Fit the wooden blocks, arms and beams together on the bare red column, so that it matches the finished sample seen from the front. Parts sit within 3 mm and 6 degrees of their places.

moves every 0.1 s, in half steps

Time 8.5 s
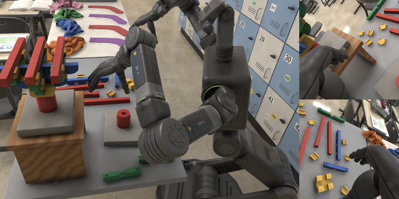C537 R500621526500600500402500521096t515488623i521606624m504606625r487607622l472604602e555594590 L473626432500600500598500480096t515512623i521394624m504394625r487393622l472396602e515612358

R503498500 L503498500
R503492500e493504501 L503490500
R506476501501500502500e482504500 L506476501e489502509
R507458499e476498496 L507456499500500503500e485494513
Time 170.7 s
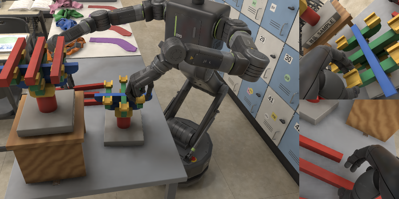C537 R416679506525597503513500401042t515519624i524576625m506575625r490540566l478539559e441624591 L498640440500600500599500513029t515477624i524433626m507432625r490457556l478458551e598608453

hold
hold
L503498500
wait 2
R503520500t500505500i500495500m500495500 L503500500t501492499i499504499m500503499
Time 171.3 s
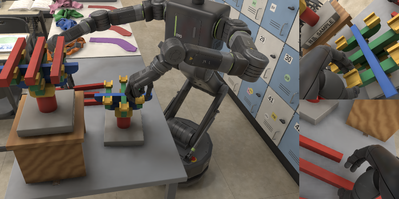C537 R416679506525597503513500401042t515518624i524575625m506575625r490540566l478539559e441624591 L498641440500600500599500513029t515477624i524433626m507432625r490457556l478458551e598608453

R502540499t500510500i500490500m500489500 Lt500499500i500501500m500501500
R503552500t500511500i500489500m500488500 L501502502t500501500i500499500m500499500
R502540499t500510500i500489500m500488500 Lt500501500i500498500m500498500
R503524500t500509500i500496500m500495500 Lt500502500i500497500m500497500
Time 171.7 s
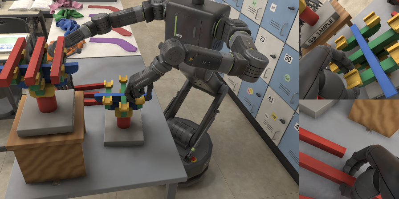C537 R416687506526597503513500401020t515529624i524564625m506563625r490540566l478539559e442628589 L498641440500600500599500513033t515479625i524432626m507431625r490457556l478458551e598608453

Rt500502500i500496500m500495500 L503494500t500502500i500497500m500497500
Ri500499500m500498499 L503480500t500508500i500490500m500492500r500501504l500501503
Rt500505498i499496499m500495498r500500498l501501499 L506462498t500506500m500492500
Rt501512496i499495498m500494497r500500497l501500497 L518444493i500493499r500502507l501502506
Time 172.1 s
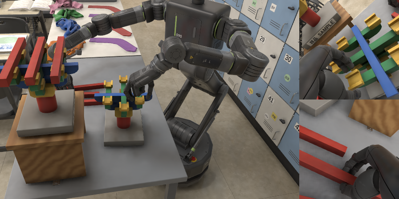C537 R416688506525597503513499401017t515529624i524562625m506561626r490540566l479539559e443629589 L498638440500600500599500513046t515485625i524423626m507424625r490458559l478459553e598607453

Rt501513496i499494498m500493497 L537436485l500501503
Rt501514496i499494498m499492497r500500497l501500497 L565442472r500500503l500500503
R503494503r500500497l501500498 L589456460r500500502l500500502e564486499
R501478502l501501498e497484497 L607472450r500500502e579494502
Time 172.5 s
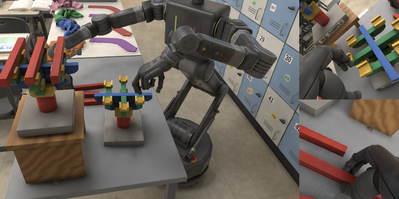C537 R416688506525597503513500401016t515530624i524561625m506561625r490540562l479539556e443629589 L509628435500600500599500513050t515486625i524421625m507421625r490459563l478460557e605604453

R501456502r500500497l500500498 L612484447e586500507
R503430500500510500500 L614492447r500500502l500500501
R504414502500520500500m500493497r500500497l500500498 L613494448r500501501
R500394503500530500500 L605494452
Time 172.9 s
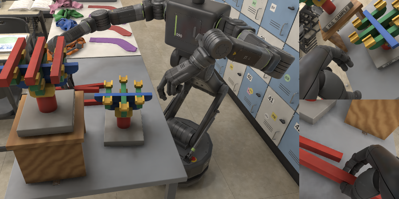C537 R416678506525597502508500400016t515530624i523561625m506560625r490540559l479539553e441623593 L530626425500600500599500513050t515486625i524421625m507421625r490459566l478460558e621604454

R500380503499536498500 L592492458l501501501
R501374504499538498500r499501498l500501499e489436546 L573494466
R503374503500538500500 L556496474
R503374503500538500500 L533498486
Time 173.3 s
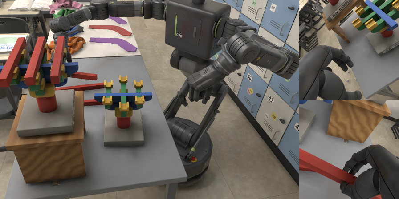C537 R416655506525597495484500401015t515530624i523561625m506560625r490541557l479540552e438612603 L545625417500600500599500513050t515486625i524421625m507421625r490460566l479461559e630606456

R503374500500540500500 L515498496
R515378493499538498500r500502499l500501499
R533386483502538499500e506440501
R562412465502538499500e507442486
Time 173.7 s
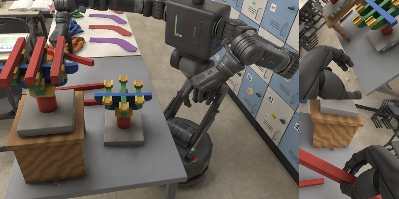C537 R418632505524597489459500409015t515530624i523561625m506560625r490542556l478541551e439601606 L547625417500600500599500513050t515486625i524421625m507421625r490460566l479461559e631606457

R586442450500540500500
R601476440500540500500
R605494436500540500500
R607504435499538498500e515468430 L501498502
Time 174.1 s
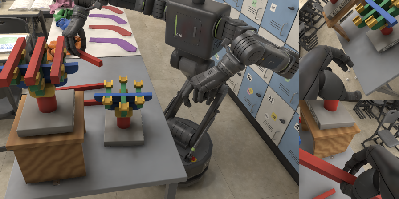C537 R435625494519597484437500423015t515530624i523561625m506560625r490543556l478542551e440593599 L547625417500600500599500513050t515486625i524421625m507421625r490460566l479461559e631606457

R607508435499538498500e522466420 Le500494500
R607508438499540498500e530464405
R608506436500540500500
R607506438500540500500
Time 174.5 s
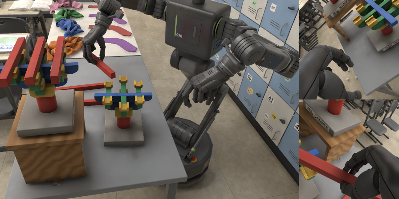C537 R456627481515597479419500441015t515530624i523561625m506560625r490543556l478542551e446586582 L547625416500600500599500513050t515486625i524421625m507421625r490460566l479461559e631605457

R605506436500540500500
R603506436500540500500e574478382
R604508437500538500500e586484382
R604506437500538500500e596492387
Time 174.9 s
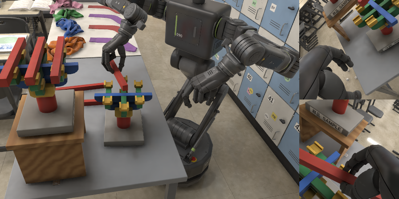C537 R475629468509597476407500464015t515530624i523561625m506560625r490543556l478542551e459582560 L547625416500600500599500513050t515486625i524421625m507421625r490460566l479461559e631605457

R601508440499536498500e602500395
R589508447497532500500e595512411
R572512458498528501500e585528424
R552516472500520500500e562534446
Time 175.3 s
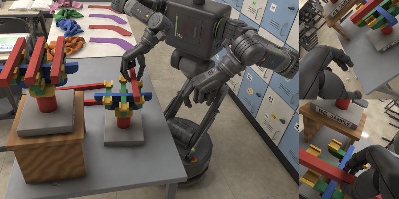C537 R493631457503597474401500486015t515530624i523561625m506560625r490543556l478542551e477585542 L547625416500600500599500513050t515486625i524421625m507421625r490460566l479461559e631605457

R534516482500512500500
R516512492
hold
Rt500513496
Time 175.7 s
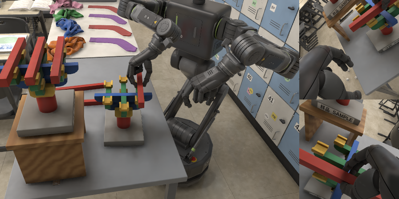C537 R498634454502597474400500491015t515530624i523561625m506560625r490543556l478542551e482588537 L547625416500600500599500513050t515486625i524421625m507421625r490460566l479461559e631605457

R498496504499500498500
hold
hold
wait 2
R499498506 L498496504
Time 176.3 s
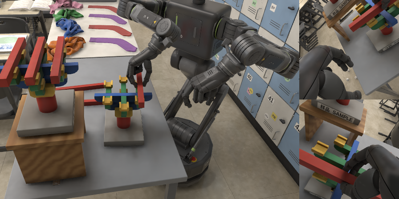C537 R497634454503597474400500491015t515530624i523561625m506560625r490543556l478542551e482588538 L547625416500600500599500513050t515486625i524421625m507421625r490460566l479461559e631605457

hold
hold
hold
R498504504500500503500
